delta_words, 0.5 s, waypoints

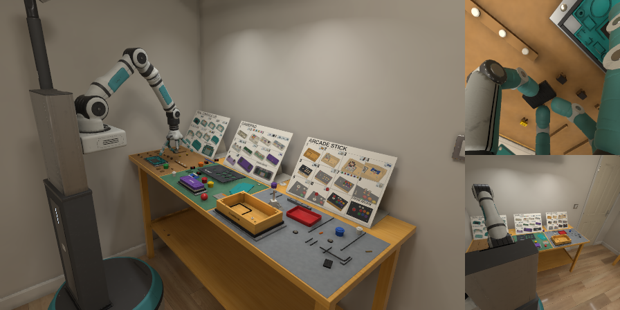R -369 557 1738, 0 100 0, -42 0 91, 22, tips 0 -21 133, 102 -33 138, 11 15 132, -10 15 133, -102 -33 138. Base. Camera 1465, 0 31 95, 100 -1 0

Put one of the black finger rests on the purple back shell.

R right 49 up 5 near 119 tipnear 1 ccw 4 close 15t500504497i500500500m501498500r499498499l500500500 B500500500
